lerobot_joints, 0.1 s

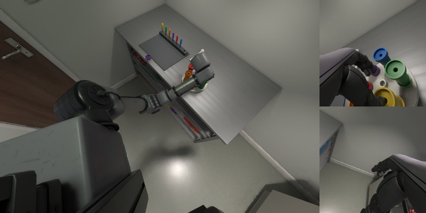R joints -9 120 130 72 -39 61, 486 -386 1225, 0 0 -100, 100 0 0, 96, tips 15 -12 123, 26 105 124, 5 106 125, -16 106 122, -40 102 103. L joints 28 10 91 -10 -88 30, 592 389 1007, -1 -1 -100, -82 -57 1, 57, tips 15 -11 124, 24 -83 125, 5 -83 125, -11 -40 66, -27 -37 59. Torso joints 766. Base. Head 69 69. Camera 180 52 1613, 13 34 -93, 93 -36 0
{"right_j1.pos": -9.1, "right_j2.pos": 120.0, "right_j3.pos": 129.6, "right_j4.pos": 72.3, "right_j5.pos": -39.0, "right_j6.pos": 61.1, "right_grip.pos": 100, "right_thumb_x.pos": 15.0, "right_thumb_y.pos": -12.1, "right_thumb_z.pos": 123.1, "right_index_x.pos": 25.9, "right_index_y.pos": 105.4, "right_index_z.pos": 124.4, "right_middle_x.pos": 5.0, "right_middle_y.pos": 106.3, "right_middle_z.pos": 125.3, "right_ring_x.pos": -16.1, "right_ring_y.pos": 106.2, "right_ring_z.pos": 121.7, "right_little_x.pos": -39.7, "right_little_y.pos": 102.0, "right_little_z.pos": 103.2, "left_j1.pos": 27.7, "left_j2.pos": 9.5, "left_j3.pos": 91.0, "left_j4.pos": -10.2, "left_j5.pos": -87.9, "left_j6.pos": 30.3, "left_grip.pos": 59, "left_thumb_x.pos": 14.9, "left_thumb_y.pos": -10.9, "left_thumb_z.pos": 124.2, "left_index_x.pos": 23.7, "left_index_y.pos": -82.6, "left_index_z.pos": 125.4, "left_middle_x.pos": 5.0, "left_middle_y.pos": -82.8, "left_middle_z.pos": 125.2, "left_ring_x.pos": -11.3, "left_ring_y.pos": -40.2, "left_ring_z.pos": 65.7, "left_little_x.pos": -27.0, "left_little_y.pos": -37.4, "left_little_z.pos": 59.5, "t1.pos": 766.0, "forward.pos": 0.0, "left.pos": 0.0, "turn_left.pos": 0.0, "pan.pos": 68.7, "tilt.pos": 68.7}

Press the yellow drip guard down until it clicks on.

{"right_j1.pos": -9.1, "right_j2.pos": 120.1, "right_j3.pos": 129.5, "right_j4.pos": 72.3, "right_j5.pos": -39.0, "right_j6.pos": 61.1, "right_grip.pos": 100, "right_thumb_x.pos": 15.0, "right_thumb_y.pos": -12.0, "right_thumb_z.pos": 123.1, "right_index_x.pos": 25.9, "right_index_y.pos": 105.4, "right_index_z.pos": 124.4, "right_middle_x.pos": 5.0, "right_middle_y.pos": 106.3, "right_middle_z.pos": 125.3, "right_ring_x.pos": -16.1, "right_ring_y.pos": 106.2, "right_ring_z.pos": 121.8, "right_little_x.pos": -39.7, "right_little_y.pos": 102.0, "right_little_z.pos": 103.2, "left_j1.pos": 27.4, "left_j2.pos": 9.5, "left_j3.pos": 90.1, "left_j4.pos": -10.3, "left_j5.pos": -86.5, "left_j6.pos": 30.6, "left_grip.pos": 59, "left_thumb_x.pos": 15.0, "left_thumb_y.pos": -11.4, "left_thumb_z.pos": 124.2, "left_index_x.pos": 23.4, "left_index_y.pos": -82.8, "left_index_z.pos": 125.4, "left_middle_x.pos": 5.0, "left_middle_y.pos": -83.0, "left_middle_z.pos": 125.2, "left_ring_x.pos": -11.4, "left_ring_y.pos": -40.2, "left_ring_z.pos": 65.8, "left_little_x.pos": -27.0, "left_little_y.pos": -37.4, "left_little_z.pos": 59.6, "t1.pos": 766.0, "forward.pos": 0.0, "left.pos": 0.0, "turn_left.pos": 0.0, "pan.pos": 68.7, "tilt.pos": 68.7}
